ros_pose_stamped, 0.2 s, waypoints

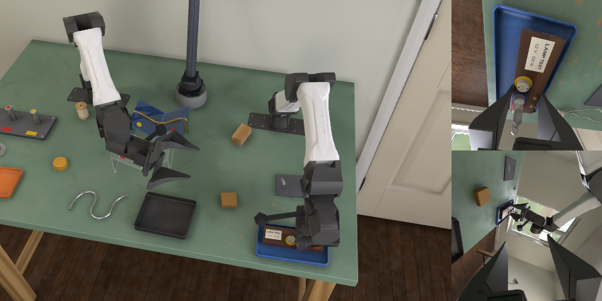R 397 94 162, 15 98 -16, -48 21 85, 75. L 475 389 25, -4 19 -98, -100 -4 3, 49. Camera 1070 277 1012, -65 -9 -76, -17 98 3
right_pose: {position: {x: 0.3965, y: 0.0936, z: 0.1623}, orientation: {x: -0.143, y: 0.747, z: 0.612, w: 0.215}}
right_gripper: {position: 0.0750}
left_pose: {position: {x: 0.4752, y: 0.3890, z: 0.0248}, orientation: {x: -0.717, y: 0.691, z: 0.078, w: 0.054}}
left_gripper: {position: 0.0494}

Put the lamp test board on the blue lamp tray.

right_pose: {position: {x: 0.3967, y: 0.0937, z: 0.1622}, orientation: {x: -0.143, y: 0.747, z: 0.612, w: 0.215}}
left_pose: {position: {x: 0.4766, y: 0.3894, z: 0.0213}, orientation: {x: -0.716, y: 0.691, z: 0.076, w: 0.058}}
left_gripper: {position: 0.0394}
